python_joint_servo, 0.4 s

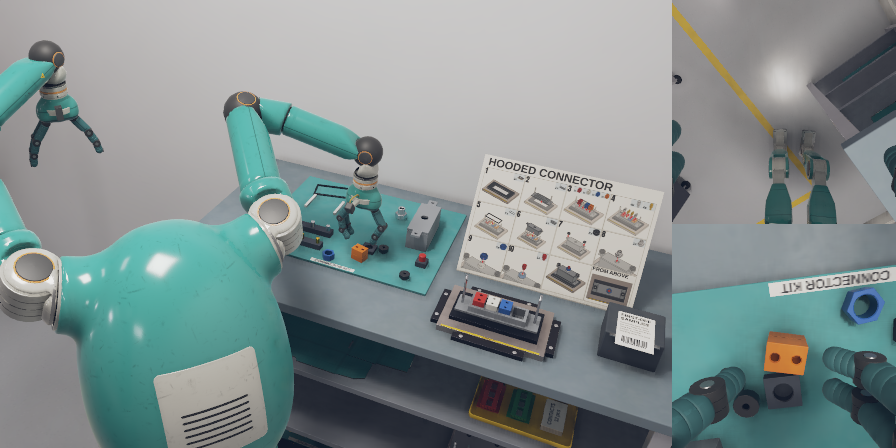R joints 129 32 105 129 74 74 16, 201 -520 83, 0 1 -100, 82 57 1, 50, tips 0 -34 146, 12 33 147, -12 33 147. L joints 128 45 -74 64 -72 108 -39, 552 98 274, 0 0 -100, 0 -100 0, 126, tips 0 75 145, 12 -74 147, -12 -74 147. Torso joints 435. Base. Camera -999 208 1031, 73 -40 -55, -46 -89 4
right.servo_j([2.253, 0.552, 1.838, 2.245, 1.292, 1.298, 0.276])
right.gripper.move(0.050)
right.move_thumb(0.000, -0.034, 0.146)
right.move_index(0.012, 0.033, 0.147)
right.move_middle(-0.012, 0.033, 0.147)
left.servo_j([2.240, 0.787, -1.287, 1.114, -1.261, 1.890, -0.688])
left.gripper.move(0.126)
left.move_thumb(0.000, 0.075, 0.145)
left.move_index(0.012, -0.074, 0.147)
left.move_middle(-0.012, -0.074, 0.147)
torso.move(0.435)
base.move(0.000, 0.000, 0.000)

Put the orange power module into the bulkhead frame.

right.servo_j([2.201, 0.555, 1.892, 2.247, 1.361, 1.292, 0.426])
right.gripper.move(0.051)
